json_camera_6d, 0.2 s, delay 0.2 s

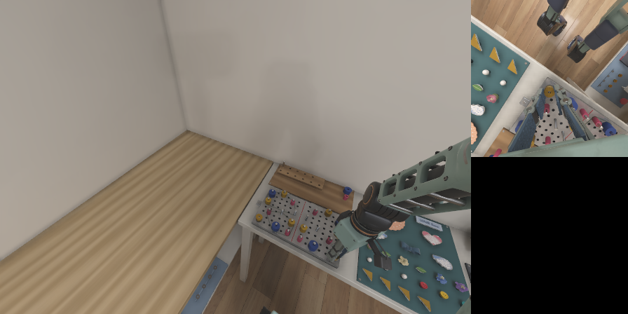R 315 301 571, 0 74 67, -94 23 -26, 23. Base. Camera 646, 0 -75 -66
{"arm": {"position": [0.315, 0.301, 0.571], "rotation": [0.342, 0.629, -0.698, -0.940, 0.226, -0.257], "gripper": 0.023}, "base": [0.000, 0.000, 0.000]}

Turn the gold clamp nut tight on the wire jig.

{"arm": {"position": [0.316, 0.301, 0.571], "rotation": [0.349, 0.627, -0.696, -0.937, 0.230, -0.262], "gripper": 0.035}, "base": [0.000, 0.000, 0.000]}
